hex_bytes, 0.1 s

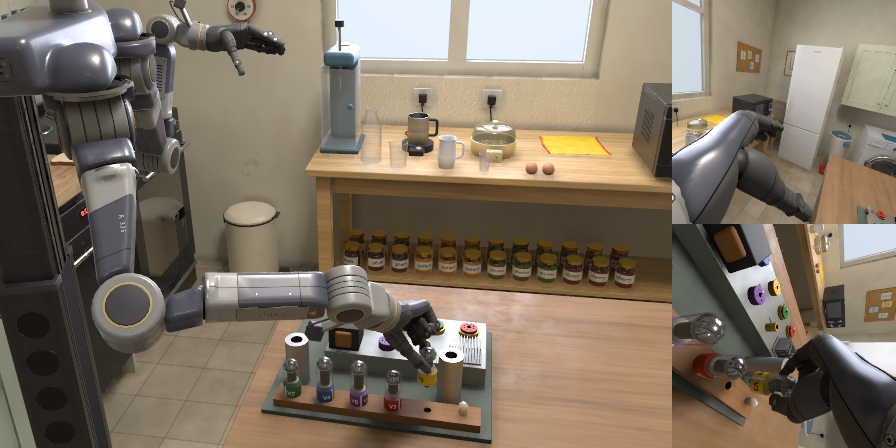R 140 673 907, 57 81 -14, 23 1 97, 12, tips 15 28 125, 15 66 125, 7 44 63, -10 41 57, -22 41 51. L -176 285 1518, 67 55 -50, -73 38 -57, 96, tips 15 12 123, 21 -106 124, 4 -106 125, -13 -107 122, -28 -104 102. Base. Camera 797, -1 42 91, 100 2 0

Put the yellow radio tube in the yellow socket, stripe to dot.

7F58557B28927FD8BCFFF800800800800800800800800800800800800800800800800800800800800800000800800800800800800800800800800800800800800800800800800
